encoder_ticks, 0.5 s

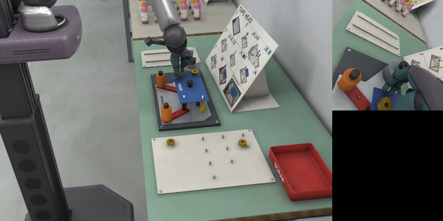R joints -28 71 -28 100 -72 -55 30, 493 144 95, 1 -1 -100, 32 95 0, 39, tips 15 20 124, 23 74 126, 6 73 126, -10 41 65, -21 39 59. Torso joints 906. Base. Camera 330 -1174 845, 7 82 -57, 99 -11 -3
1733,2851,1734,3187,1232,1425,2385,39,15,20,124,23,74,126,6,73,126,-10,41,65,-21,39,59,906,0,0,2048

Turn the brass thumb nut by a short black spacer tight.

1696,2856,1745,3146,1234,1454,2445,38,15,21,125,23,74,126,6,73,126,-10,41,65,-21,39,59,907,0,0,2048
